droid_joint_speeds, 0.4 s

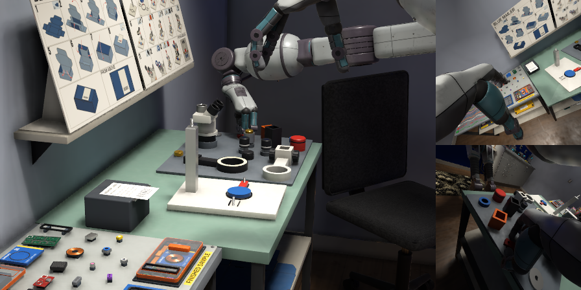R joints 103 30 -77 18 110 -105 -131, 826 -452 7, -3 3 -100, -50 86 4, 14, tips 24 34 133, 26 82 135, 9 54 93. L joints 95 87 -34 123 85 -87 35, 567 445 426, 0 0 -100, -100 0 0, 119, tips 22 14 152, 30 -130 154, 6 -130 154. Torso joints 410. Base. Camera 436 1715 662, 21 -93 -30, -98 -22 1

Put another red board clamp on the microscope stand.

[0.00, 0.00, 0.00, 0.00, 0.00, 0.00, 0.00, 0.95, 0.000, 0.011, 0.001, 0.002, -0.019, 0.000, 0.000, 0.000, 0.000, 0.00, 0.00, 0.00, 0.00, 0.00, 0.00, 0.00, 0.00, 0.000, 0.000, 0.000, 0.000, 0.000, 0.000, 0.000, 0.000, 0.000, 0.000, 0.000, 0.000, 0.000]
